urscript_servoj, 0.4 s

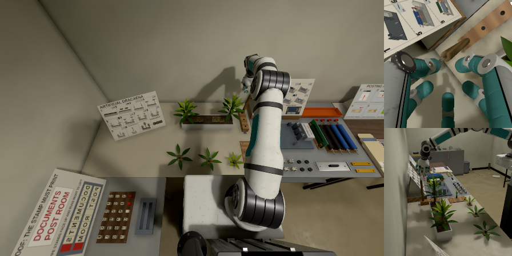R joints 12 61 56 -21 50 -84, 799 -226 333, 18 -32 -93, 14 94 -30, 42, tips 0 -29 146, 27 -9 147, 17 23 147, -17 23 147, -27 -9 147. Torso joints 866. Base. Head 0 57. Camera 14 186 1049, 54 0 -84, 0 -100 0
servoj([0.2084, 1.0683, 0.9787, -0.3674, 0.8682, -1.4639])
rq_move(188)
set_thumb([0.000, -0.029, 0.146])
set_index([0.027, -0.009, 0.147])
set_middle([0.017, 0.023, 0.147])
set_ring([-0.017, 0.023, 0.147])
set_little([-0.027, -0.009, 0.147])
set_torso([0.866])
set_base([0.000, 0.000, 0.0000])
set_head([-0.0008, 1.0004])

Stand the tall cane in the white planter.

servoj([0.2176, 1.1009, 0.9652, -0.3810, 0.8376, -1.4653])
rq_move(187)
set_thumb([0.000, -0.028, 0.146])
set_ring([-0.017, 0.024, 0.147])
set_base([0.000, 0.000, 0.0005])
